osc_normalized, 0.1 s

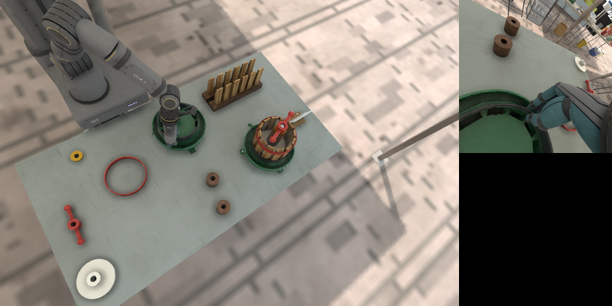R 413 175 855, -21 20 -96, 69 -66 -29, 0, tips 12 33 104, 20 45 106, 5 46 105. Base. Camera 821 8 1775, -25 32 -92, 56 82 13

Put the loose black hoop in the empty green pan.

[0.014, 0.011, -0.004, -0.002, -0.001, 0.029, 1.00, 0.000, 0.000, 0.000, 0.000, 0.000, 0.000, 0.000, 0.000, 0.000, 0.000, 0.000, 0.000]
